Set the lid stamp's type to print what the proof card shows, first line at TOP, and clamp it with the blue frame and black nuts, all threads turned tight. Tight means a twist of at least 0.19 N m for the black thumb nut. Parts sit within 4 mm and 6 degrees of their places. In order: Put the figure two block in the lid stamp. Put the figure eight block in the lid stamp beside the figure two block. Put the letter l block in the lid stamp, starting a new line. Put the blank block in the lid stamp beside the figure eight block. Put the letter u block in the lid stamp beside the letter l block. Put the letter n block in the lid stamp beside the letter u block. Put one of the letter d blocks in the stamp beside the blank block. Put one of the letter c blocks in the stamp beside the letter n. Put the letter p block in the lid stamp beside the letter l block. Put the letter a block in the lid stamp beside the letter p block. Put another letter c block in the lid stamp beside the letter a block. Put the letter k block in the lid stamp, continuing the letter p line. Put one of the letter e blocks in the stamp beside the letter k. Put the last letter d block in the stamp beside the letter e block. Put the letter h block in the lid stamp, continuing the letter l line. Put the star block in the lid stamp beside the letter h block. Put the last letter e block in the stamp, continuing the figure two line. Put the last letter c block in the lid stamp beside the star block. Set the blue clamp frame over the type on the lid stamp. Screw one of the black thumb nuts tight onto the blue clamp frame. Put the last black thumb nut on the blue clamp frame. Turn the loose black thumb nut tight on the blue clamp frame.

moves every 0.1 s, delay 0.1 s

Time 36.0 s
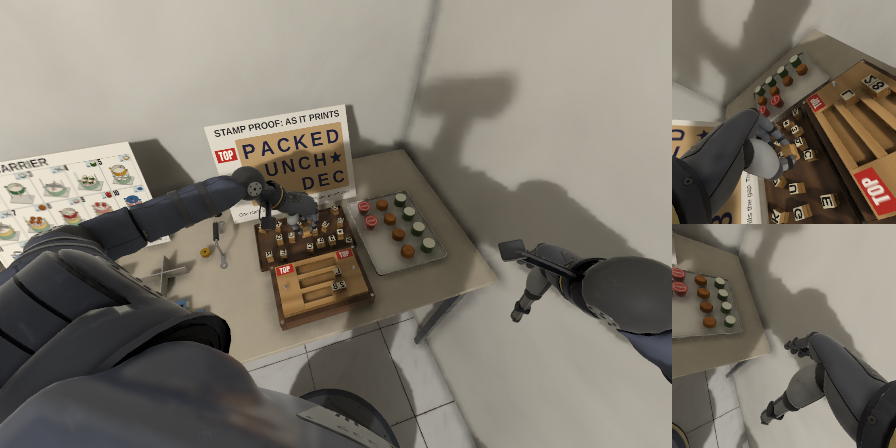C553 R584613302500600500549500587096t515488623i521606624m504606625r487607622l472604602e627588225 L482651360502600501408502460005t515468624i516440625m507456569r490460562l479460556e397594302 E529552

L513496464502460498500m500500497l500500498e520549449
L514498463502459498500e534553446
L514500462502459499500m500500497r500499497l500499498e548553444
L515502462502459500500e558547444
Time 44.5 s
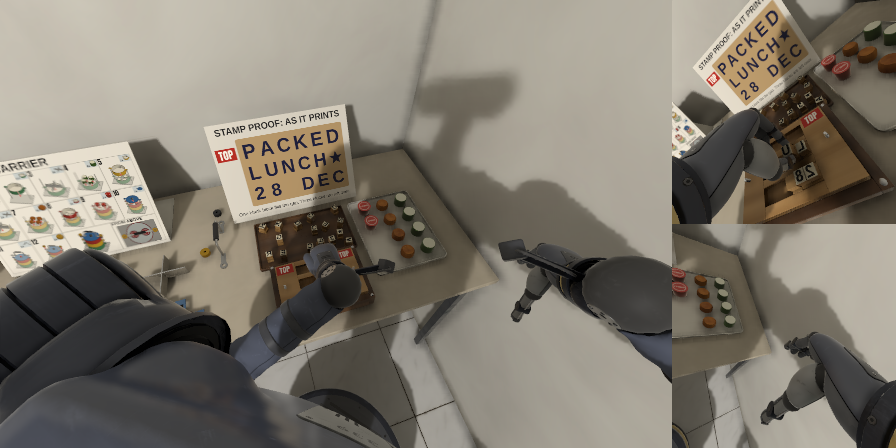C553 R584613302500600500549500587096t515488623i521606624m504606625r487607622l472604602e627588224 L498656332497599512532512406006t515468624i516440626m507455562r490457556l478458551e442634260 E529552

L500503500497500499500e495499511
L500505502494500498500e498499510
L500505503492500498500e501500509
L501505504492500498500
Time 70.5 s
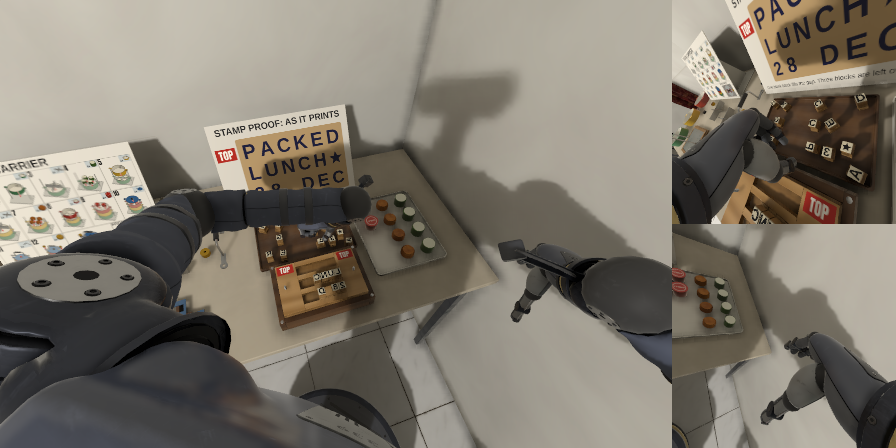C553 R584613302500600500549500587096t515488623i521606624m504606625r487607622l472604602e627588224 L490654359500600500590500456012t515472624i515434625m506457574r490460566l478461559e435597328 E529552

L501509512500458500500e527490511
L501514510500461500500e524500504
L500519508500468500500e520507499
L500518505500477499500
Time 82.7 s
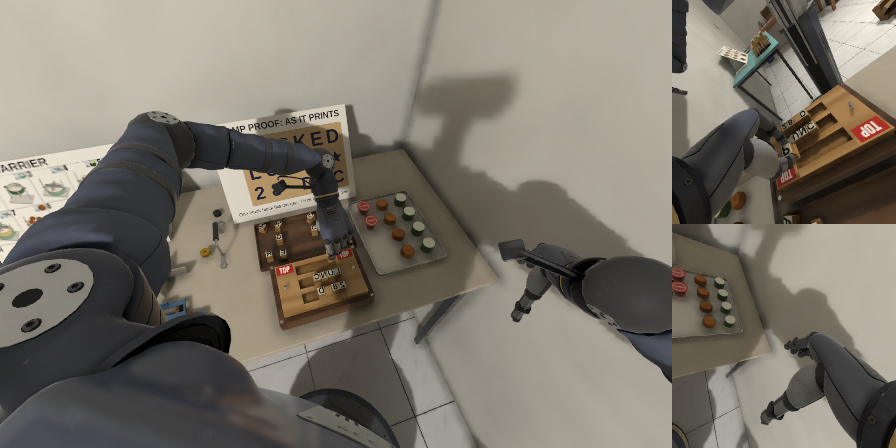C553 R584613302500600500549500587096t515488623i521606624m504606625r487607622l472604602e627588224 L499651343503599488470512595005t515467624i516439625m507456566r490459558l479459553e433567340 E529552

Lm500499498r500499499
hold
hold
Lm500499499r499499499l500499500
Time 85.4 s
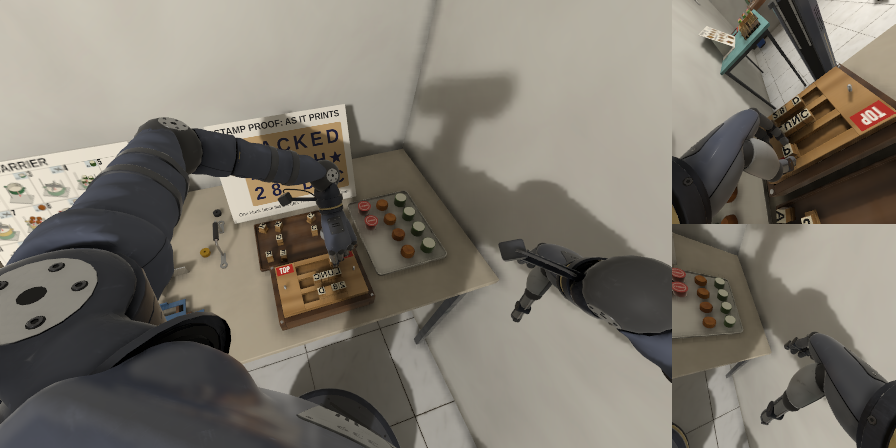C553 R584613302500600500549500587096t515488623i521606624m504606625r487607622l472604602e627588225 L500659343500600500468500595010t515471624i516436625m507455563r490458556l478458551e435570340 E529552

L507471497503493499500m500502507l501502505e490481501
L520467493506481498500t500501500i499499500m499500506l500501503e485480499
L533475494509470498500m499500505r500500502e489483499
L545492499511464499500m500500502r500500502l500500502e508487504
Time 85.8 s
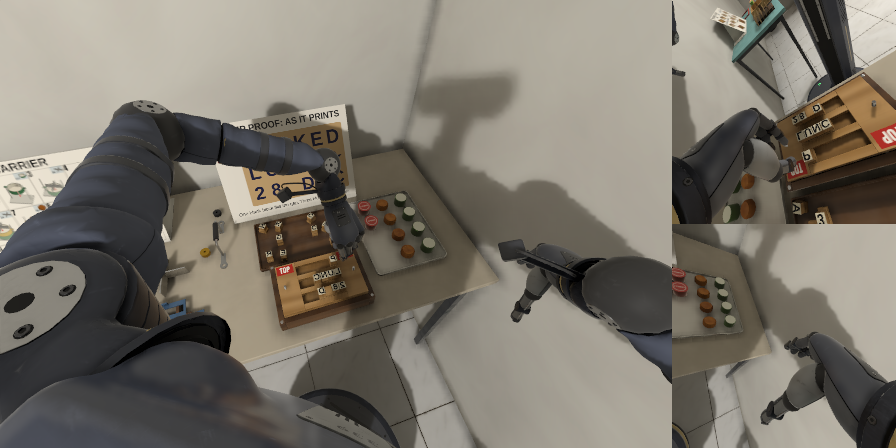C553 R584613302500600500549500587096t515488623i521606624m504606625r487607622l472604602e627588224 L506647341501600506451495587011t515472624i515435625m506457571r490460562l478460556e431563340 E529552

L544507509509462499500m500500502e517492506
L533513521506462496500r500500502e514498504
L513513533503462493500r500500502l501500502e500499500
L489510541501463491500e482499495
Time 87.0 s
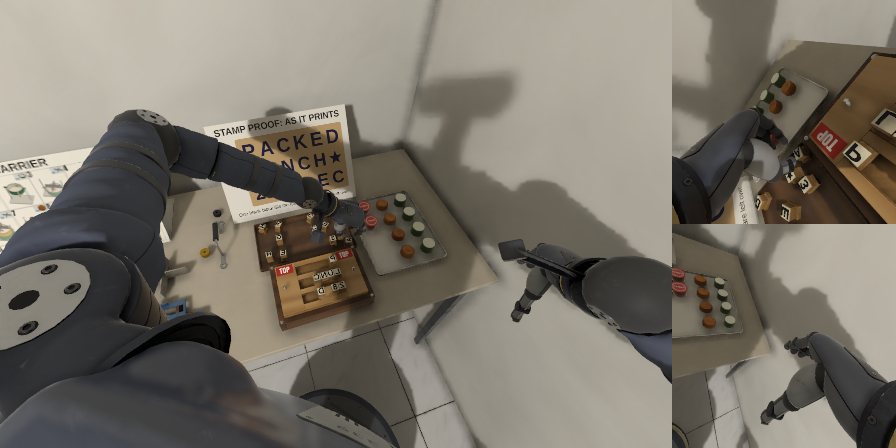C553 R584613302500600500549500587096t515488623i521606624m504606625r487607622l472604602e627588224 L512662365499599517400500493011t515472624i515434625m506457574r490460566l478461560e428566339 E529552

hold
hold
L500508500
L500516500
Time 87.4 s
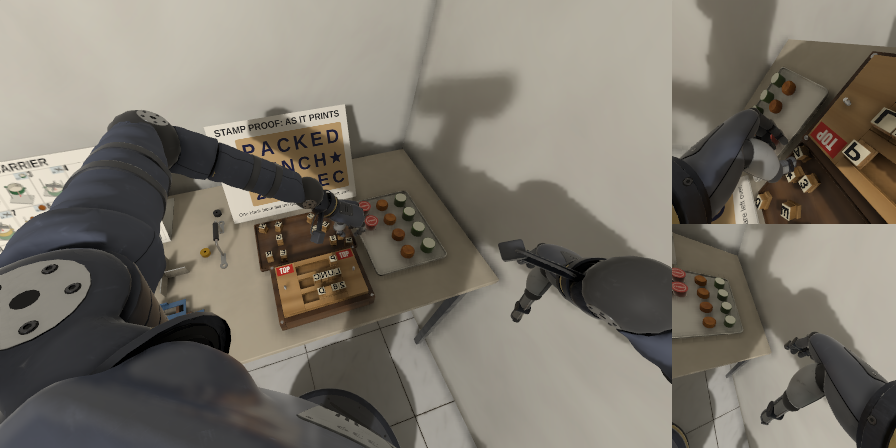C553 R584613302500600500549500587096t515488623i521606624m504606625r487607622l472604602e627588224 L511663365499599517400500493011t515472624i515434625m506457574r490460566l478461560e428566339 E529552

L499518500
L500514500
L500509500
L500504500
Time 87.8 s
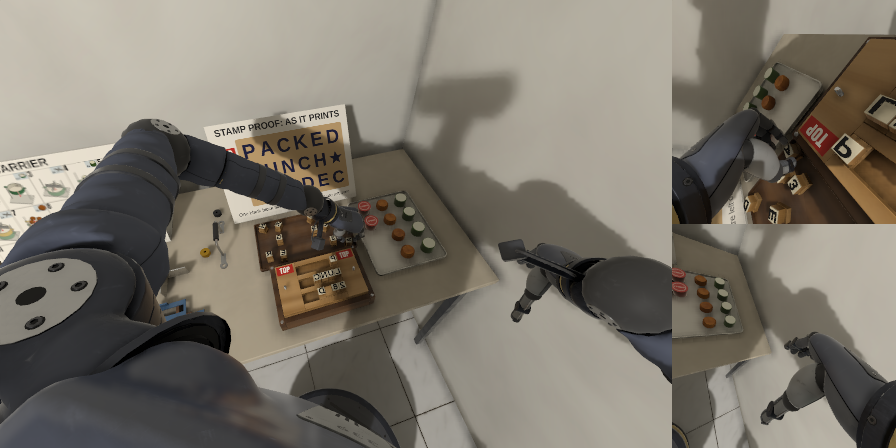C553 R584613302500600500549500587096t515488623i521606624m504606625r487607622l472604602e627588224 L511670365499599517400500493011t515472624i515434625m506457574r490460566l478461560e431570339 E529552

hold
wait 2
L500501500t500496500i500503500
hold
Lt500496500i500504500
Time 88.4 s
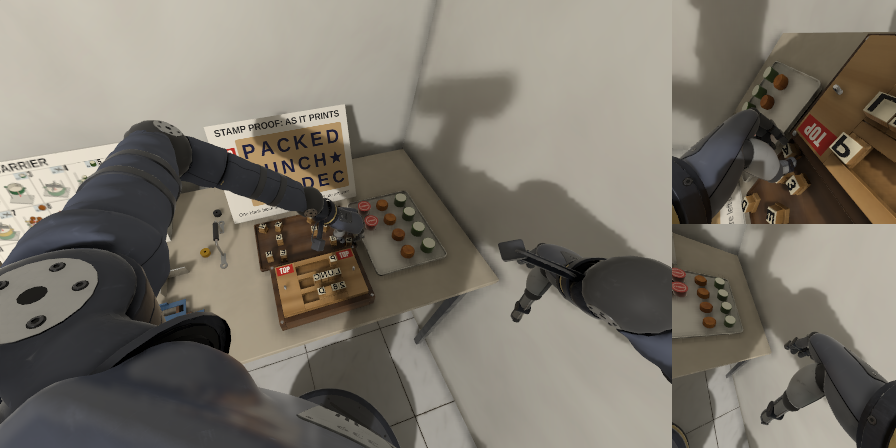C553 R584613302500600500549500587096t515488623i521606624m504606625r487607622l472604602e627588224 L511670365499599517400500493010t515471624i515435625m506457574r490460566l478461560e431570339 E529552

L500498499t500496500i500504500
L500491499t500496500
L499481500500501500500t500497499r500500499
L498465498501505500500t501493498i501507498m500500498r500500497l501499498e484481498
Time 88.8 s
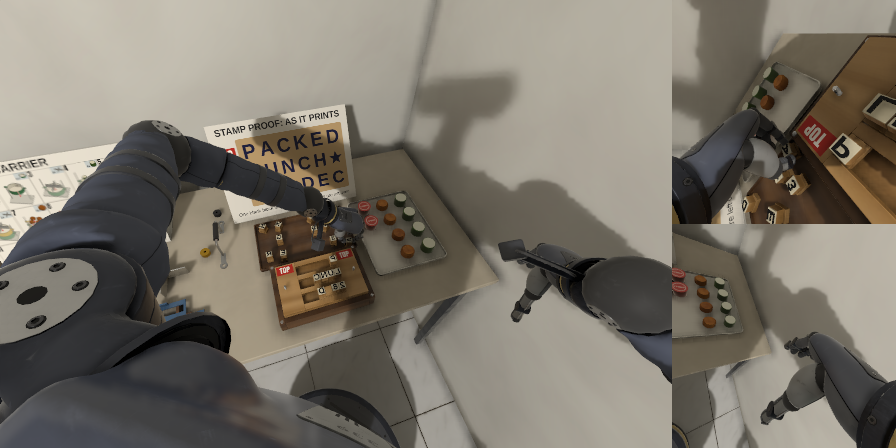C553 R584613302500600500549500587096t515488623i521606624m504606625r487607622l472604602e627588224 L511669365499599517400500493006t515468625i515437626m506457574r490460566l478461560e430570339 E529552

L495454494500510500500t501490496i502511496m500500497e477478495
L492462490500515499500m500500497r500500497l501499497e476489492
L491477487500519498500t501489497i502511497m500500497r500500497e477504489
L490486486499522498500m500500497l501500498e480513488
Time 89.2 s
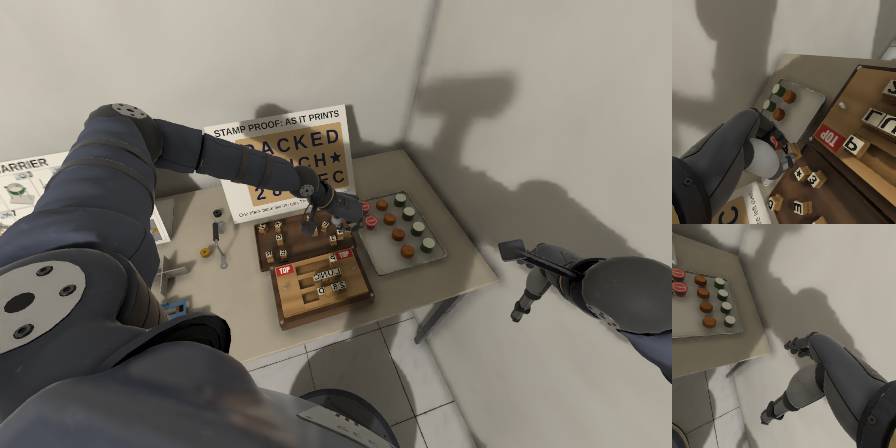C553 R584613302500600500549500587096t515488623i521606624m504606625r487607622l472604602e627588225 L509653363502598518400501507004t515467624i516439625m506457571r490460563l479460557e422563337 E529552

L488489485499526498500m500500497r500500497l500500498e484513489
L485493482499532497500m500500497l500500498e490512492
L483496479498536497500e496508496
L483498479498537497500m500500497r500499497l500499498
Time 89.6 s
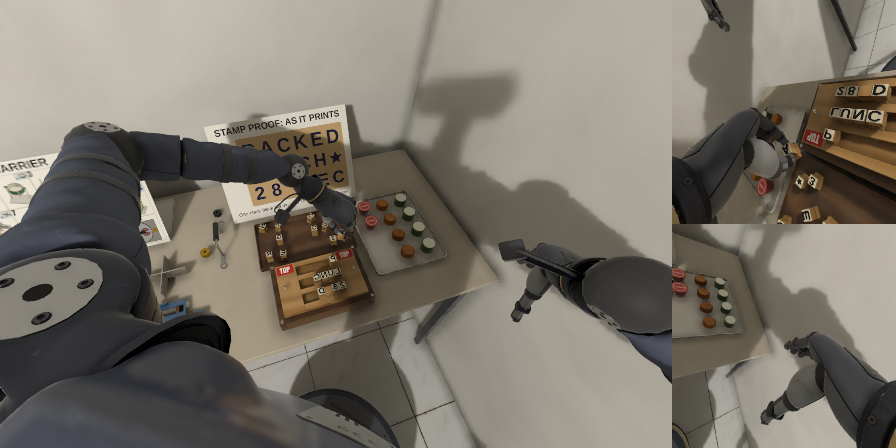C553 R584613302500600500549500587096t515488623i521606624m504606625r487607622l472604602e627588224 L505648356512598514410504544004t515467624i516438625m506456568r490460560l479460555e415568332 E529552

L484501479497537498500
L484504479497537498500
L486507482498533499500m500499498r500499498l500499498
L489510485498526500500
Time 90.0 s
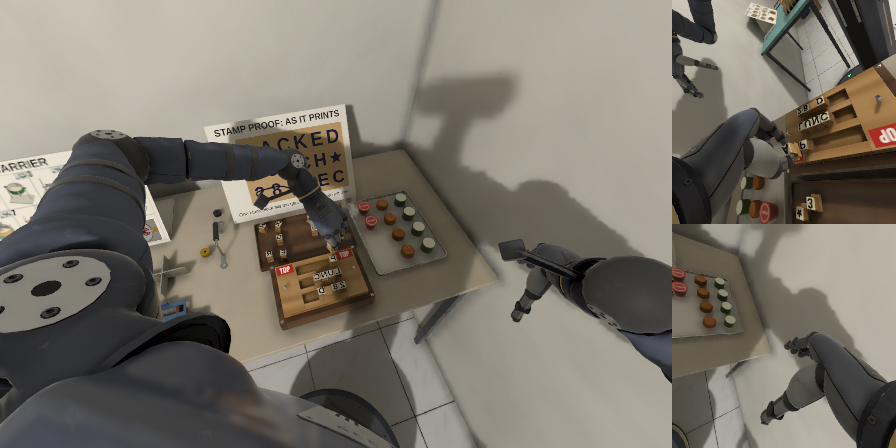C553 R584613302500600500549500587096t515488623i521606624m504606625r487607622l472604602e627588224 L498648346521598501446510584004t515467624i516438625m507456565r490459558l478459553e417571332 E529552

L493508491498517500500e513502506
Lm500499499r500498499e506499503
hold
hold
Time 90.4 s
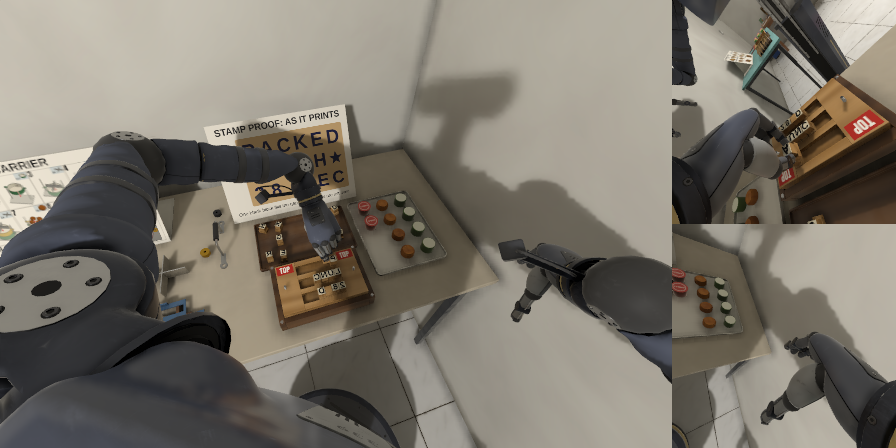C553 R584613302500600500549500587096t515488623i521606624m504606625r487607622l472604602e627588224 L495651342521598494470513595005t515467624i516438625m507455563r490458556l478458551e421572334 E529552

L500501500
L501507500500499501500
L502513500500498501500
L502514500
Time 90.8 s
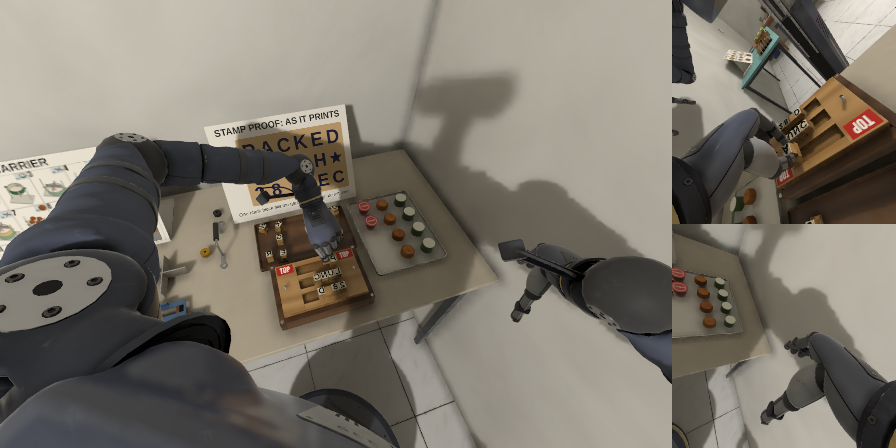C553 R584613302500600500549500587096t515488623i521606624m504606625r487607622l472604602e627588225 L495653342520598494469512594005t515467624i516438625m507455563r490457556l478458551e421573334 E529552

L500512500
L499508501
L500504501501500500500
L501503500504500501500
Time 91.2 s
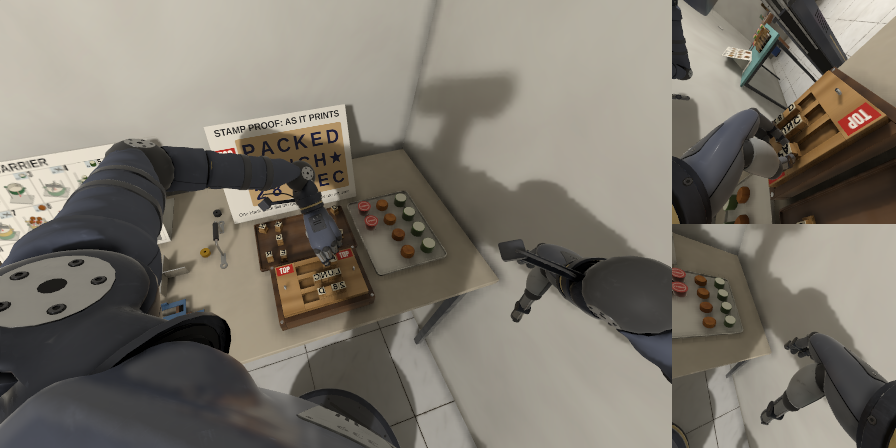C553 R584613302500600500549500587096t515488623i521606624m504606625r487607622l472604602e627588224 L495657342520598494468512594005t515467624i516438625m507455563r490457556l478458551e423575334 E529552

L501504498507500502500
L501505497508500502500
L502505497507500502500
L502502498504500501500
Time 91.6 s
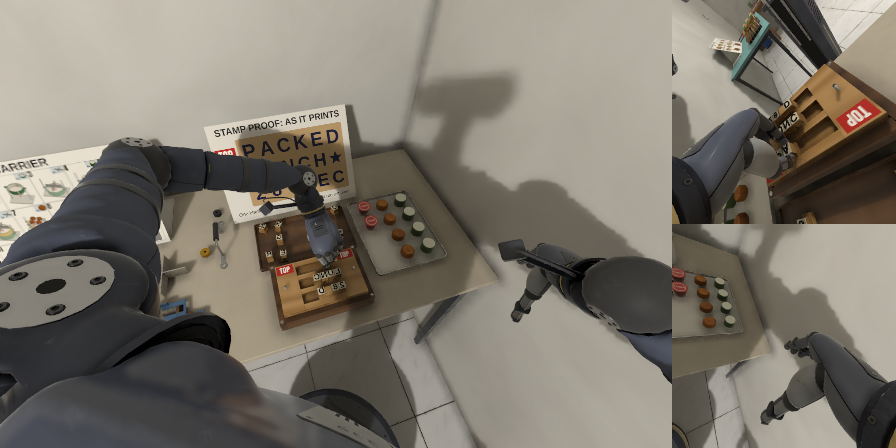C553 R584613302500600500549500587096t515488623i521606624m504606625r487607622l472604602e627588225 L495659342517598503468503595005t515467624i516439625m507455563r490457556l478458551e422575334 E529552

hold
hold
hold
Lt501494499i501505499
L500501500t499500500i500501500
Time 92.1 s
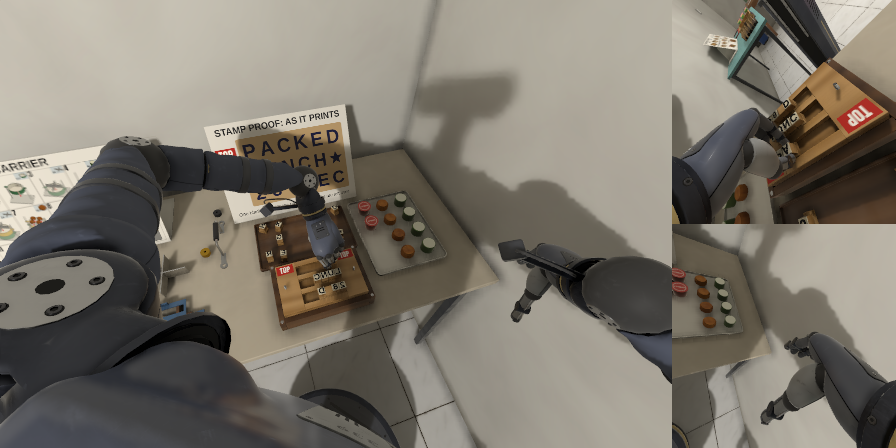C553 R584613302500600500549500587096t515488623i521606624m504606625r487607622l472604602e627588225 L496659342517598506468500595006t516467625i516439625m507455563r490457556l478458551e422574334 E529552

L500500500t500501500i500498500
Lt500503500i500497500
L500499500t500503500i500497500
L500497500
L500488501t500502500i499499500m500501504r500502504l501502502
L498481506m500502507r500501503l501503503
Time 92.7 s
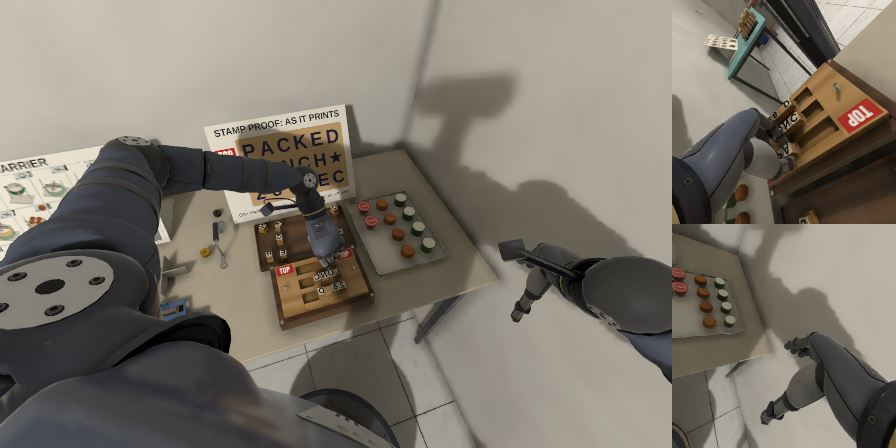C553 R584613302500600500549500587096t515488623i521606624m504606625r487607622l472604602e627588224 L496659341517598505468500595011t515471625i516435626m507455563r490457556l478458551e421574334 E529552

L493482524500501500500m500503505r500502507l501502505e501490503
L487487541500502500500m500502505r500501504e508492506
L484494550500503501500r500500504l500500503
L484500552500503501500r500500502
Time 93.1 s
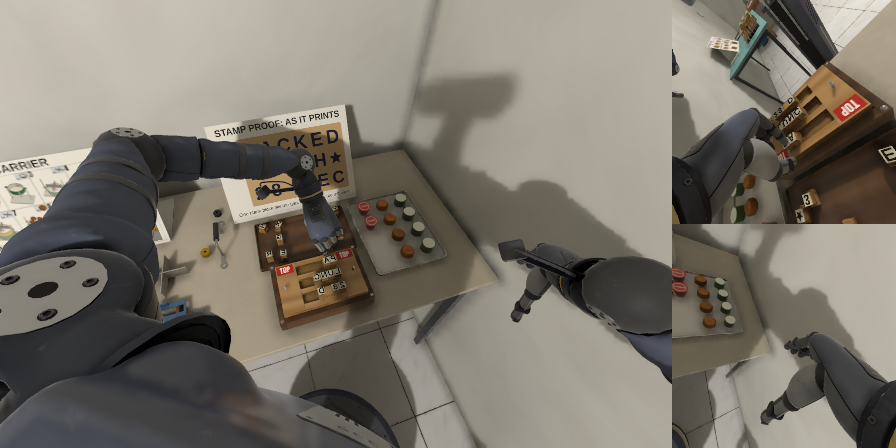C553 R584613302500600500549500587096t515488623i521606624m504606625r487607622l472604602e627588225 L493652351517598505469500595011t515472625i515434626m507458569r490459562l479461556e422571335 E529552

L485509551500502500500m500500502r500500502l500500502
L486518545500502500500r500500502
L490525531m500499502r500500502l500500502
L495527516501501501500r500501501
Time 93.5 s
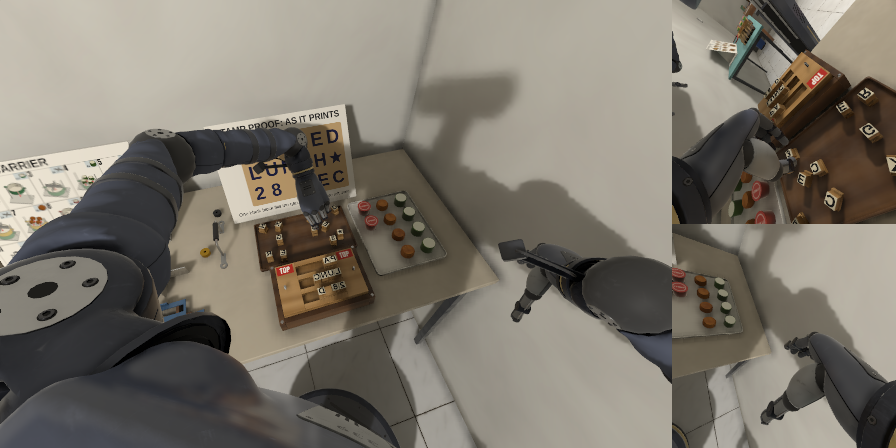C553 R584613302500600500549500587096t515488623i521606624m504606625r487607622l472604602e627588224 L486655372517598504473501596010t515472625i515434626m507458572r490459564l478461558e434575339 E529552

L498518506r500501501
L499507501m499499501
hold
Lm500499501
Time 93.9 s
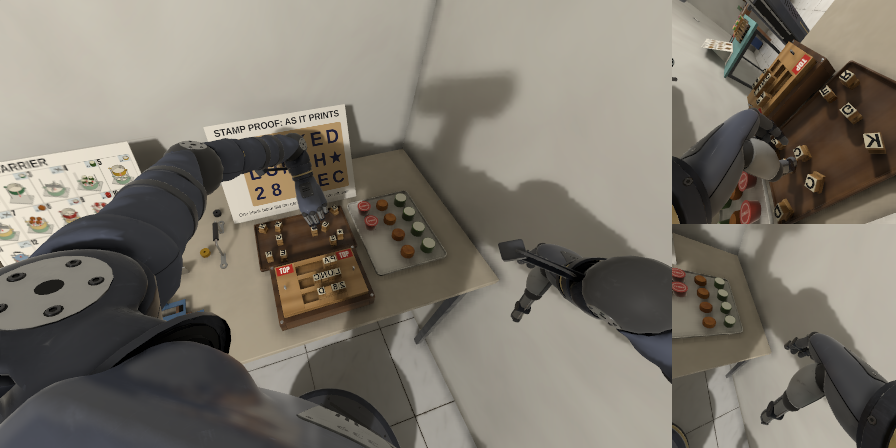C553 R584613302500600500549500587096t515488623i521606624m504606625r487607622l472604602e627588224 L484663377517599504474500597011t515472625i515434626m506457573r490460566l478461559e441580339 E529552

L500501500
L500508501
L500516500
L500517499
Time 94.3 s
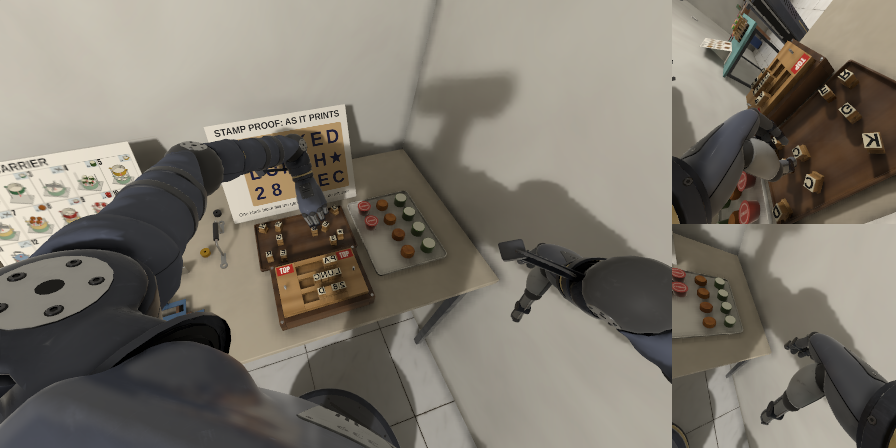C553 R584613302500600500549500587096t515488623i521606624m504606625r487607622l472604602e627588225 L484664377516599505474500597011t515472625i515434626m507456574r490460566l478461559e442580339 E529552

L500514500
L500509500
L500504500
L500501500
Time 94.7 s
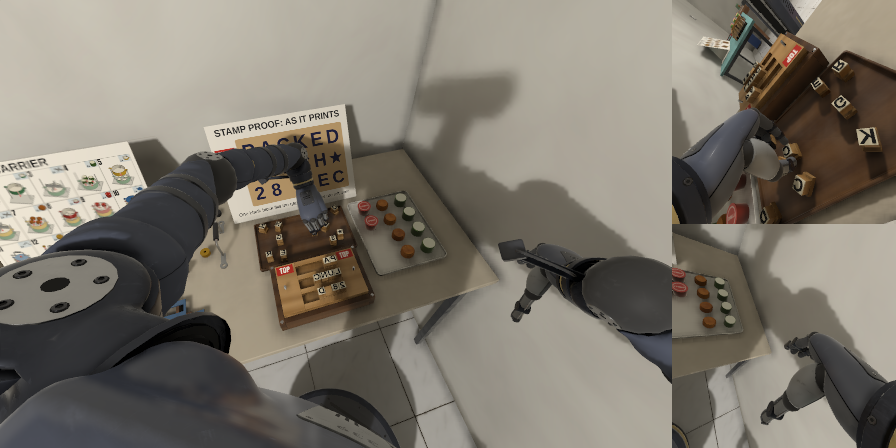C553 R584613302500600500549500587096t515488623i521606624m504606625r487607622l472604602e627588224 L484670377516599504474500597011t515472625i515434626m507456574r490460566l478461559e446584338 E529552

hold
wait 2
L500500500t500494500i500506500
L500501500
Lt500494500i501506500
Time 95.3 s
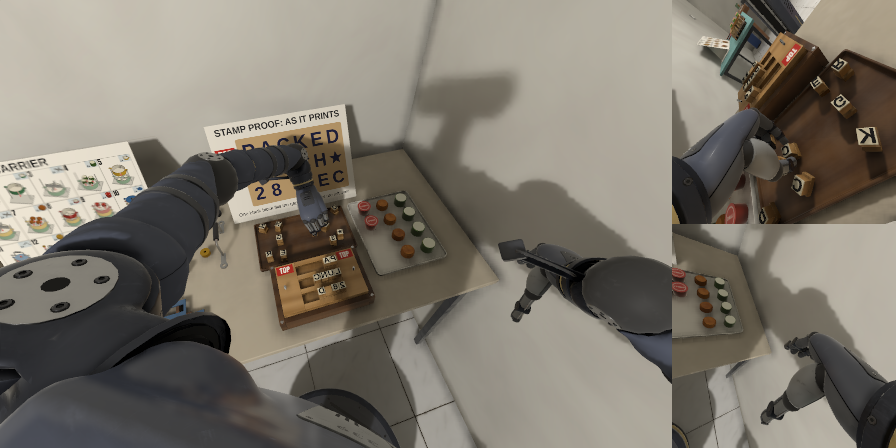C553 R584613302500600500549500587096t515488623i521606624m504606625r487607622l472604602e627588224 L484670377516599505474500597010t515471625i515435626m507456574r490460566l478461559e446585338 E529552

L500498500t500498499i501503499
L500490500t500494498i501507498m500500499r500500499l501500499e492490502
L500479499500498499500t501489496i501511496m500500497r500500497l501500497e481483504
L500465496500489499500t501487496i501512496
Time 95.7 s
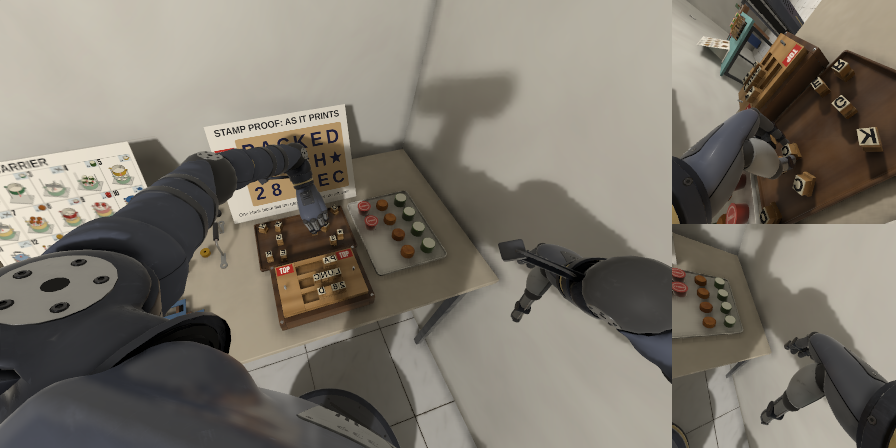C553 R584613302500600500549500587096t515488623i521606624m504606625r487607622l472604602e627588224 L484669377516599505474500597006t515468625i516439626m507456574r490460566l478461559e445583338 E529552

L501456491499478500500i502512496m500500497r500500497
L501463486499468499500m500500497r500500497l501499498
L502476482499461498500m500500497l501499498e444482482
L503487481498458498500m500500497r500500497l500499498e450483479
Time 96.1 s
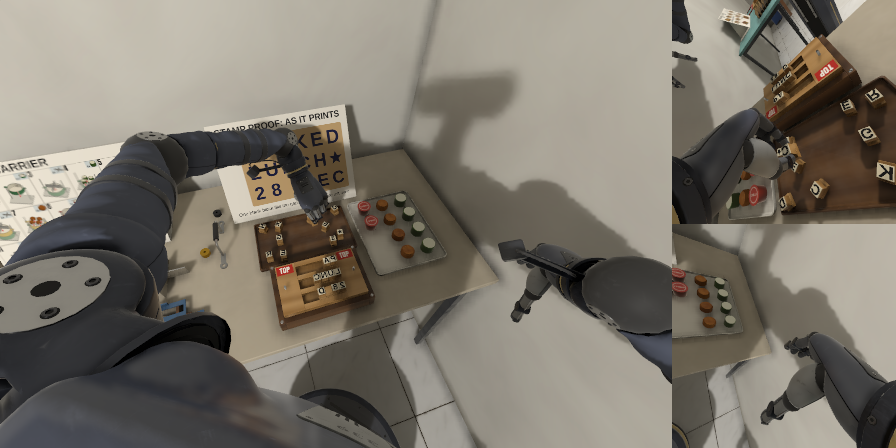C553 R584613302500600500549500587096t515488623i521606624m504606625r487607622l472604602e627588224 L485654374515598509447500585005t515467624i515439625m507456570r490460562l479461556e425573336 E529552

L504491482498458498500e458484479
L504495483499459498500m500500497r500500497l500500498
L503496484500460498500
L502497486499468498500m500500497r499499498l500499498
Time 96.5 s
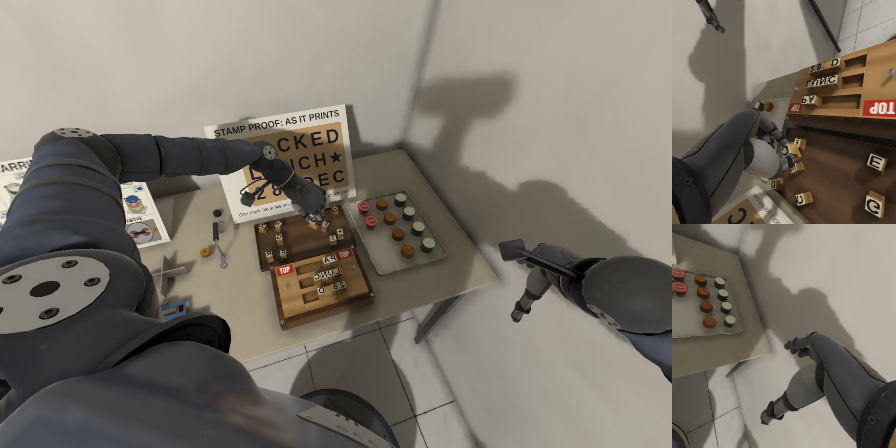C553 R584613302500600500549500587096t515488623i521606624m504606625r487607622l472604602e627588224 L486649366509598515408502539005t515467624i516439625m507456567r491460559l479460554e407566327 E529552

L503497490499478498500e490487494
L502500493500482499500m500499497l500499499
L502500494500483499500r500499499l500499499
L502500492499484499500
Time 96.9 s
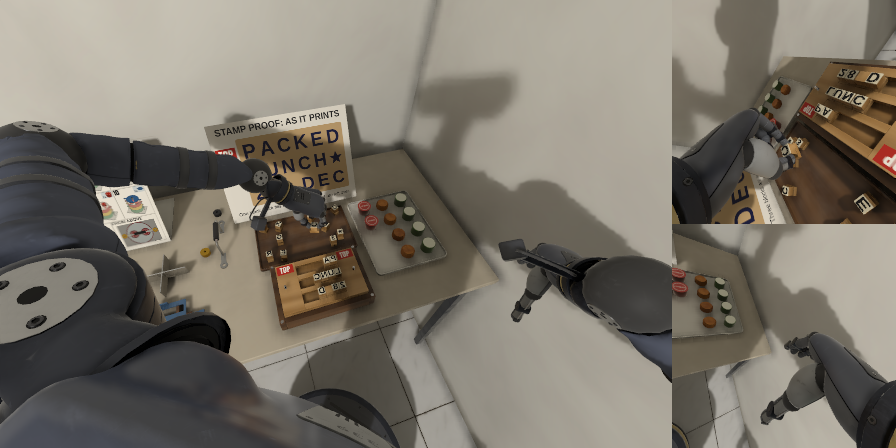C553 R584613302500600500549500587096t515488623i521606624m504606625r487607622l472604602e627588225 L487648362505598518400505501005t515467624i516439625m507456564r490459557l478459552e401561323 E529552

L502500491500483499500e495506494
L502500492500482499500r500498499e492511491
L501500493500482499500e493513491
L501499494500482500500
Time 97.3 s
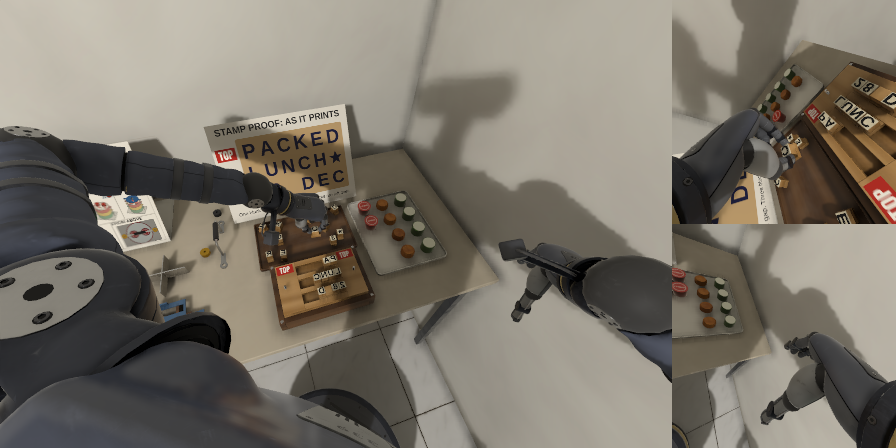C553 R584613302500600500549500587096t515488623i521606624m504606625r487607622l472604602e627588225 L488648358502598518403506477005t515467624i516439625m507455563r490458556l478458551e399563321 E529552

L501500493500481500500
L503500490501474499500
L504500487501467499500
L504500486502462498500
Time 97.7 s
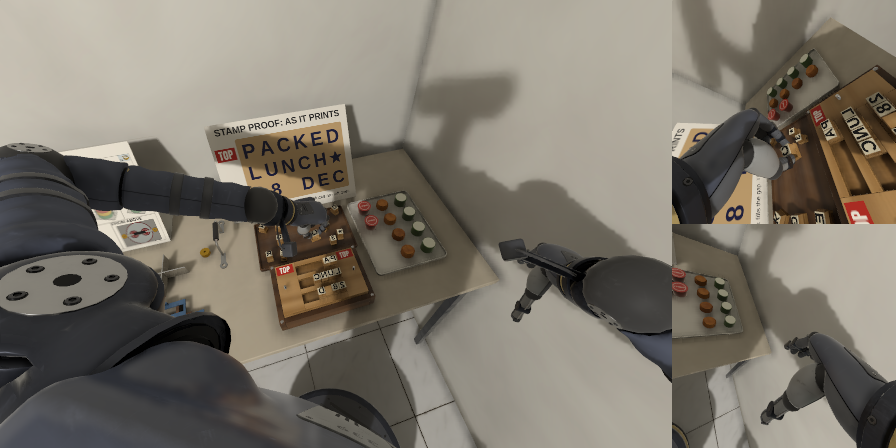C553 R584613302500600500549500587096t515488623i521606624m504606625r487607622l472604602e627588225 L488648354496598518415506448005t515467624i516439625m507455563r490457556l478458551e398567319 E529552

L504500485502459499500
L505501484502457499500
L505502484502457500500e540538514
L504503483501458500500
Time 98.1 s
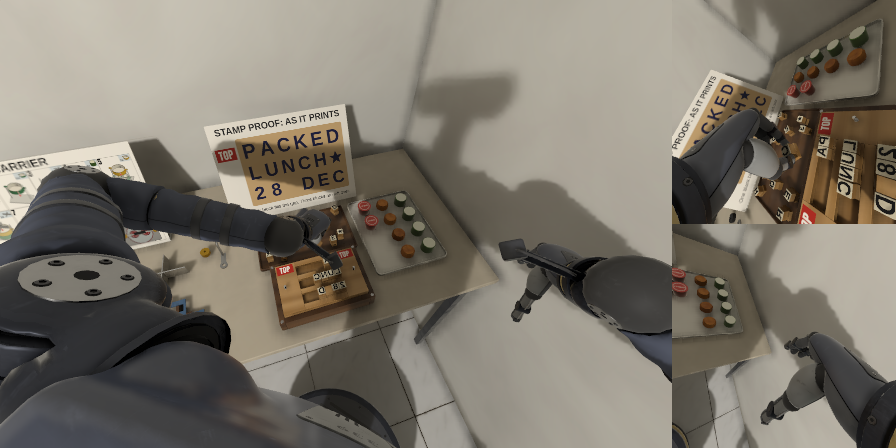C553 R584613302500600500549500587096t515488623i521606624m504606625r487607622l472604602e627588225 L490648348489598516458510410005t515467624i516439625m507455563r490457556l478458551e406580322 E529552

L504504483501459501500
L503506486501466501500t502488496
L503506489500475501500e531517504
L501506493500483501500e527493517
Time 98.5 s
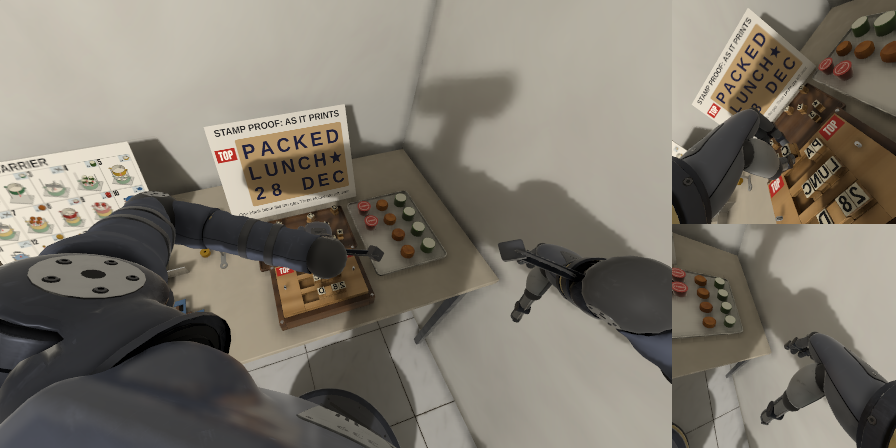C553 R584613302500600500549500587096t515488623i521606624m504606625r487607622l472604602e626588225 L491650341482598509519512403005t515467624i516439625m507455563r490457556l478458551e426597325 E529552

L500503497500491501500e518487516
hold
hold
L500500500
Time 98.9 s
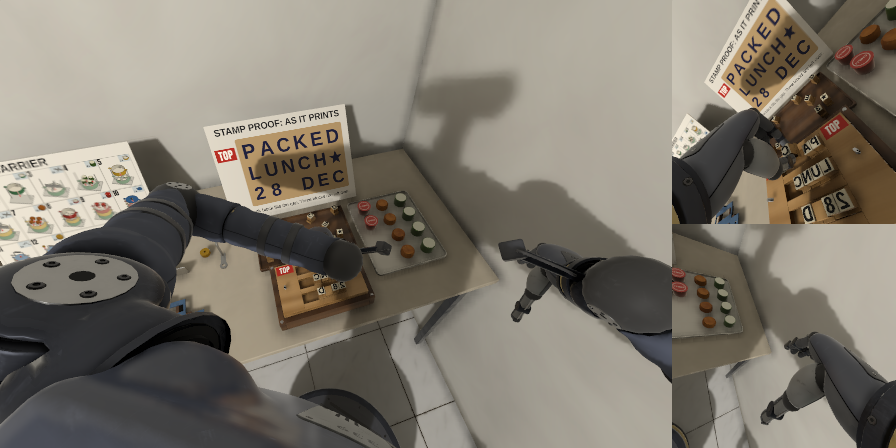C553 R584613302500600500549500587096t515488623i521606624m504606625r487607622l472604602e626588224 L491651339480598507530513406005t516467624i516439625m507455563r490457556l478458551e430594329 E529552

L500502500
L500507500500499500500
L500512500500498500500
L500513500
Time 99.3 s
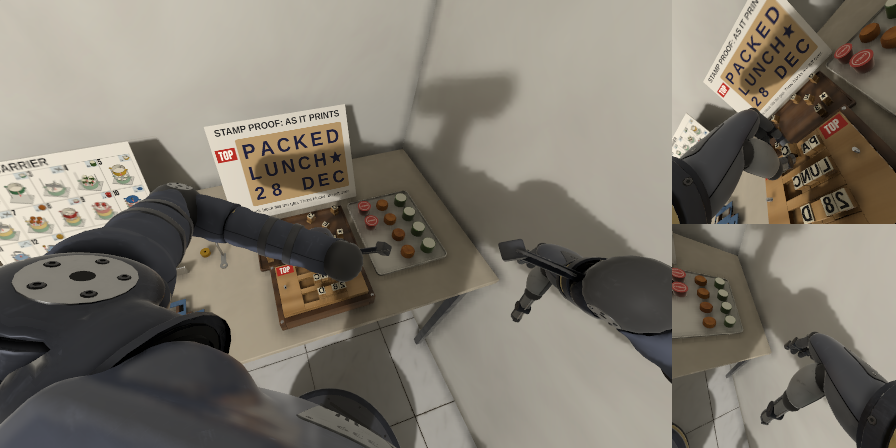C553 R584613302500600500549500587096t515488623i521606624m504606625r487607622l472604602e627588225 L491652339480598506531512406005t516467624i516439625m507455563r490457556l478458551e431594329 E529552

L500511500
L500507499
L500504499499500500500
L500504500496500499500
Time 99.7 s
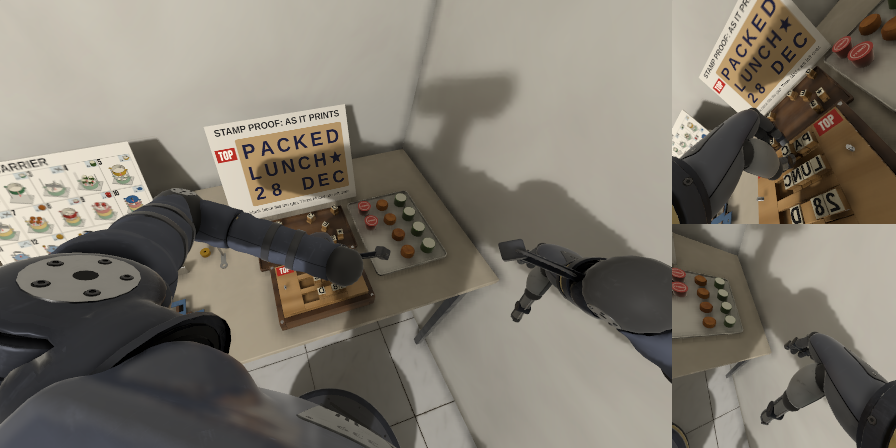C553 R584613302500600500549500587096t515488623i521606624m504606625r487607622l472604602e627588225 L491657339480598506532512406005t516467624i516439625m507455563r490457556l478458551e431596328 E529552

L500505502493500498500
L500505503492500497500
L501504503493500498500
L501502502496500499500
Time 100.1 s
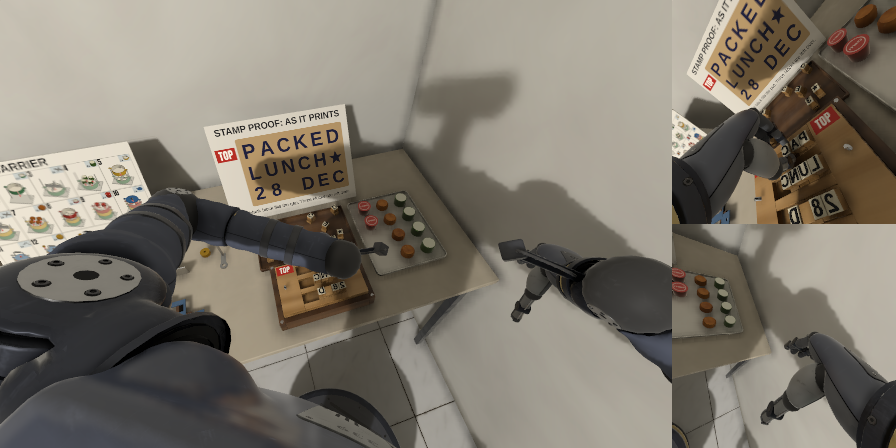C553 R584613302500600500549500587096t515488623i521606624m504606625r487607622l472604602e627588224 L491659340482598498532504405005t516467624i515439626m507455563r490457556l478458551e430596327 E529552

hold
L500501500
hold
Lt501493498i501508498
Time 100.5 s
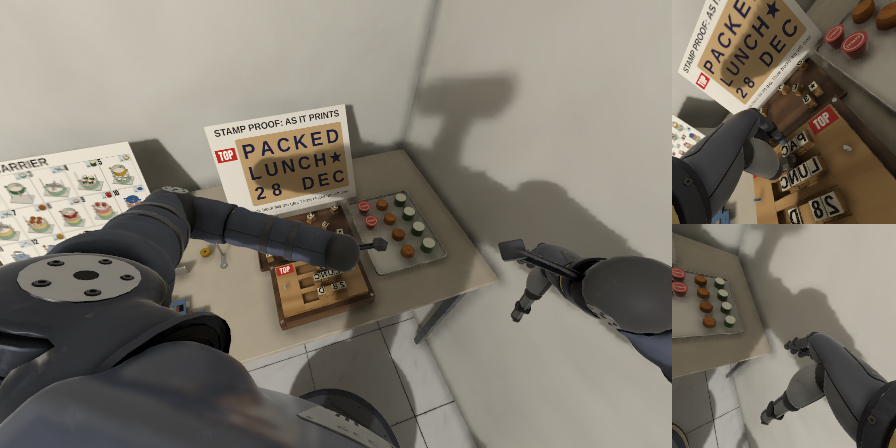C553 R584613302500600500549500587096t515488623i521606624m504606625r487607622l472604602e627588225 L491659340483598495532500405005t516467624i515439625m507455563r490457556l478458551e429595328 E529552

L500500500t500498500i500502500
L500499500t500501500i500499500
Lt500502500i500498500
L500499500t500503500i500497500
L500498500i500497500
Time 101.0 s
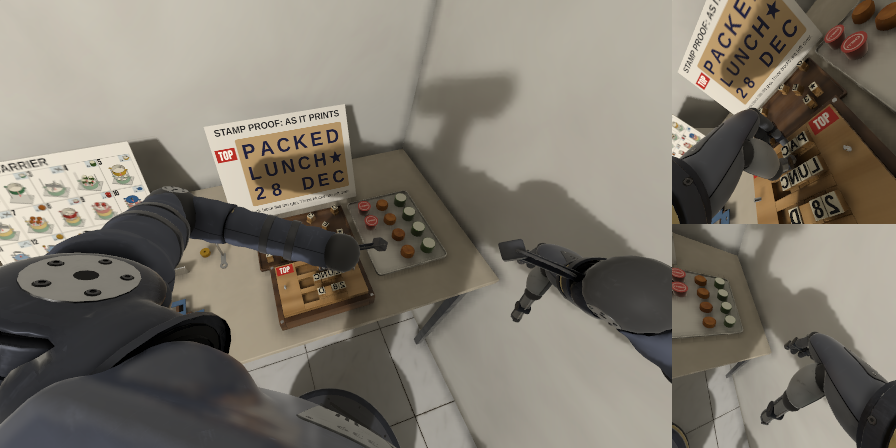C553 R584613302500600500549500587096t515488623i521606624m504606625r487607622l472604602e627588224 L491659340483598494532500405008t515469624i515438626m507455563r490457556l478458551e429595328 E529552

L499495500m500500502r500501501l500501501
L498487502500501500500r500501502l500500503e496491504
L492481509500504499500t500501500m500501507r500502506l501502505e487483504
L479483524501510497500m500503506r500501504l500501503e466472500
